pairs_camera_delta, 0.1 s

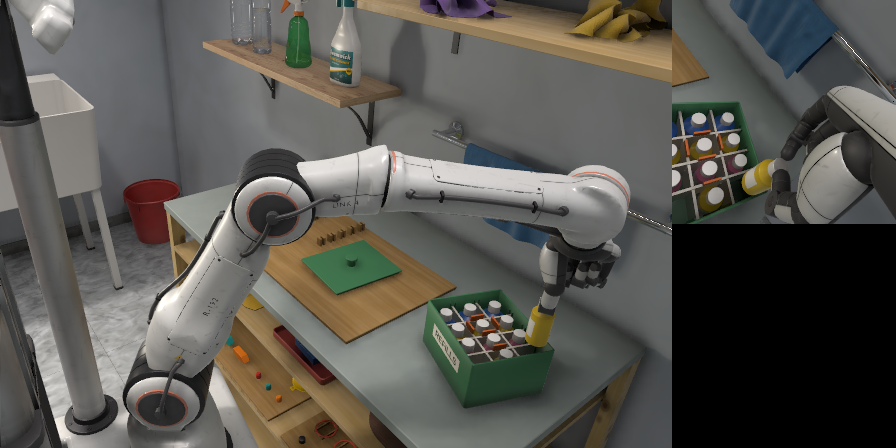R 371 136 969, -4 87 49, 49 -41 77, 6, tips 24 47 155, 25 84 157, 9 64 90, -14 60 80, -31 60 72. Base. Camera 787, 4 -87 -50

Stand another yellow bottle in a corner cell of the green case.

position x=+0 y=+8 z=+6 rotation rx=-0.1 ry=+0.1 rz=-0.1 grip=-6 thumb thumb_x=+2 thumb_y=+17 thumb_z=-8 index index_x=+3 index_y=-16 index_z=-8 middle middle_x=+0 middle_y=+0 middle_z=+0 ring ring_x=+0 ring_y=+0 ring_z=+0 little little_x=+1 little_y=-1 little_z=+1 | base forward=+0 left=+0 turn_left=+0.0
